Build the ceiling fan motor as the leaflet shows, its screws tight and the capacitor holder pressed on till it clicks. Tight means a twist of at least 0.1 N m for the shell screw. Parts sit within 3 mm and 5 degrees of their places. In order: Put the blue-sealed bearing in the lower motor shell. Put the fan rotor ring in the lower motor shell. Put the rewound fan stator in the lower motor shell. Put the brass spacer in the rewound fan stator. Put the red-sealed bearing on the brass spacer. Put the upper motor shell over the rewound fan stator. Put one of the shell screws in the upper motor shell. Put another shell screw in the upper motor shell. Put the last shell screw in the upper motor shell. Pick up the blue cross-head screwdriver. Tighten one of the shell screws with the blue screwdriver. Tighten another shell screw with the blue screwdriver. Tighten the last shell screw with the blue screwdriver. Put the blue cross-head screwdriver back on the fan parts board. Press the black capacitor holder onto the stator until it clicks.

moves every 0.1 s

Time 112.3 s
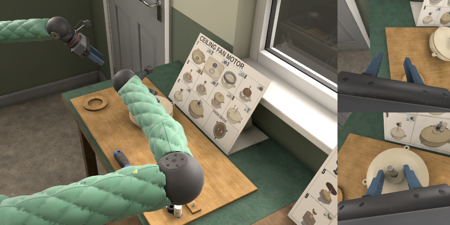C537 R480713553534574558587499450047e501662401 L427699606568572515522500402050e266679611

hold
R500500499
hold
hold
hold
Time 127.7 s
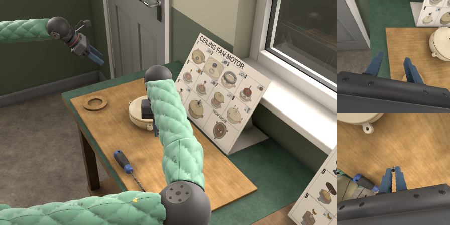C537 R488714506500600499600500500010e503660378 L427699606568572515522500402050e266679611

R480493547e496494555
R481496546
R483501541
R488510527
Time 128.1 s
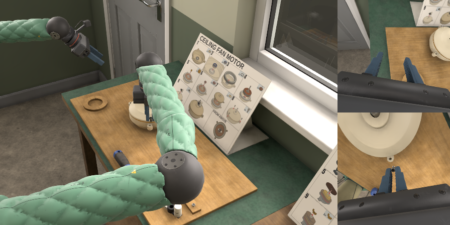C537 R481713524500600499600500500010e501658399 L427699606568572515522500402050e266679611

R495514511
R499510501
hold
hold
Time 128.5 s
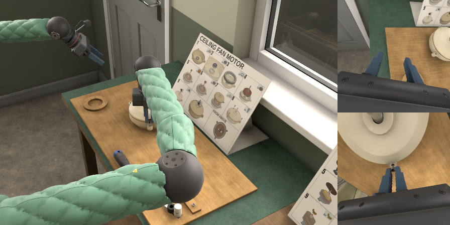C537 R479718527500600500600500500010e501660402 L428699606568572515522500402050e266679611

hold
R499502500
R499506501
R499507500
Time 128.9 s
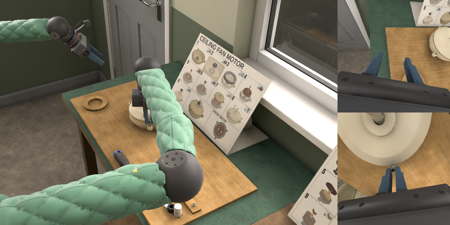C537 R479719527500600500600500500010e501661402 L427699606568572515522500402050e266679611

R500506499
R500505498
R500508498
hold
